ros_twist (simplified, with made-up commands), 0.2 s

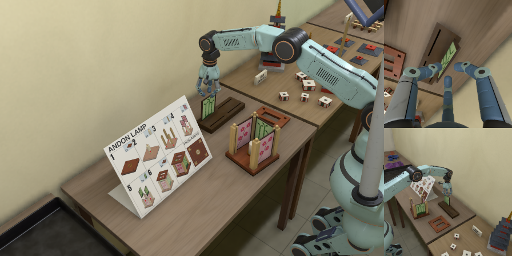R 672 46 162, 3 0 -100, 100 0 3, 27, tips 0 -22 146, 19 11 146, -18 10 147. Base. Camera -212 1126 1104, 52 -57 -63, -75 -66 -2

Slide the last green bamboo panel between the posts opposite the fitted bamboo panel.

twist: {linear: {x: 0.000, y: 0.000, z: -0.085}, angular: {x: 0.00, y: 0.00, z: 0.00}}
gripper: {position: 0.018}
thumb: {thumb_x: 0.000, thumb_y: 0.017, thumb_z: 0.000}
index: {index_x: -0.014, index_y: -0.008, index_z: 0.000}
middle: {middle_x: 0.018, middle_y: -0.011, middle_z: -0.004}
cmd_vel: {linear: {x: 0.000, y: 0.000}, angular: {z: 0.00}}
